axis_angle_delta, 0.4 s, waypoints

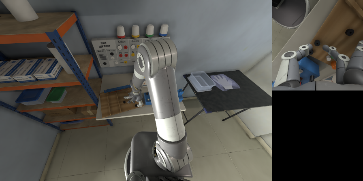R 469 167 901, 0 1 -100, 65 76 1, 33, tips 0 -30 176, 30 125 157, 0 27 178, -30 125 157. Base. Camera 15 158 1683, 61 1 -79, 2 -100 0

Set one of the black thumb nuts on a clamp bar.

position: 0.0 0.0 -2.9; rotation: 0.01 -0.02 1.00 1.2; gripper: 3.3; thumb: 0.0 0.0 0.0; index: 0.0 0.0 -0.1; middle: 0.0 0.0 0.0; ring: 0.0 0.0 0.0
base: 0.0 0.0 0.0
